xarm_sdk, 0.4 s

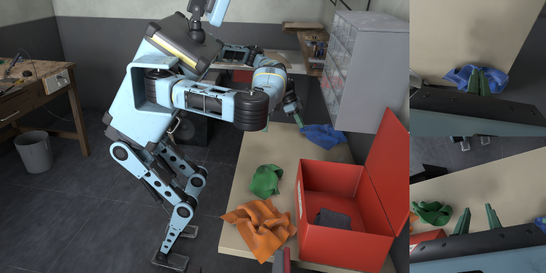R 429 -69 132, -1 1 -100, 1 100 1, 34. L 594 182 33, 51 -16 -85, 29 96 0, 2. Base. Camera 430 -1146 672, -19 85 -49, 97 22 0
right.set_servo_cartesian([429.4, -69.4, 132.0, 179.5, -0.5, 179.5])
right.set_gripper_position(263)
left.set_servo_cartesian([594.1, 182.0, 33.2, -179.8, 31.9, 163.2])
left.set_gripper_position(14)
base.move(0.0, 0.0, 0.0)

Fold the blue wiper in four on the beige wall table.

right.set_servo_cartesian([429.4, -69.4, 131.8, 179.6, -0.5, 179.5])
left.set_servo_cartesian([593.8, 181.8, 33.0, -179.8, 31.9, 163.3])
left.set_gripper_position(6)
base.move(0.1, 0.0, 0.0)
